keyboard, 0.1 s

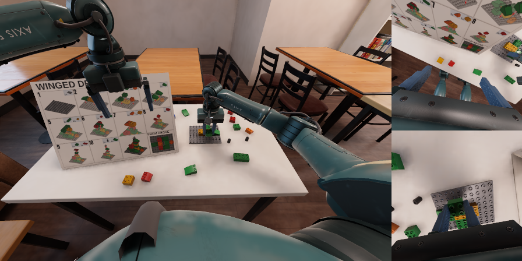R 62 451 465, 0 100 0, -100 0 -3, 30. L -193 227 326, 0 100 0, 96 0 28, 110. Base. Head -16 44. Camera 503, 0 69 72, 100 0 0

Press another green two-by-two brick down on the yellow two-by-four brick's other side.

R> f3 x30
